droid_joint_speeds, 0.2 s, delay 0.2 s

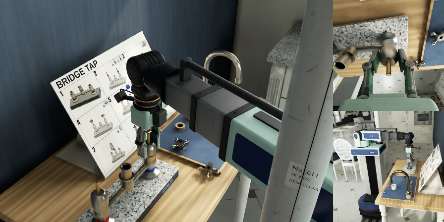R joints -69 91 68 69 0 -91 165, 260 559 120, 0 0 -100, 99 -11 0, 40. Torso joints 692. Camera -357 144 724, 72 42 -55, 51 -86 0

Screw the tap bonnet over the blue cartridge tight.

[0.00, 0.00, 0.000, 0.000, 0.00, 0.00, 0.00, 0.44, 0.000]
